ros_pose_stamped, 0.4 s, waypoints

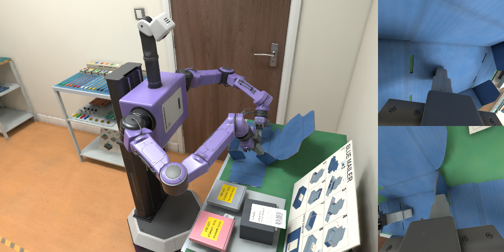R 540 -14 867, 45 33 -83, 6 -94 -34, 0. L 502 151 796, 4 -54 -84, 5 -84 54, 0. Base. Camera 674 -981 1641, -36 75 -55, 92 39 -7
right_pose: {position: {x: 0.5402, y: -0.0138, z: 0.8669}, orientation: {x: -0.956, y: 0.014, z: -0.235, w: 0.176}}
right_gripper: {position: 0.0000}
left_pose: {position: {x: 0.5018, y: 0.1509, z: 0.7962}, orientation: {x: 0.959, y: 0.029, z: 0.012, w: 0.281}}
left_gripper: {position: 0.0000}
base: {forward: 0.0000, left: 0.0000, turn_left: 0.000}

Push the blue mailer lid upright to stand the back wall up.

right_pose: {position: {x: 0.5028, y: -0.0102, z: 0.8864}, orientation: {x: -0.976, y: -0.015, z: -0.206, w: 0.063}}
left_pose: {position: {x: 0.5019, y: 0.1516, z: 0.7880}, orientation: {x: 0.960, y: 0.030, z: 0.008, w: 0.277}}
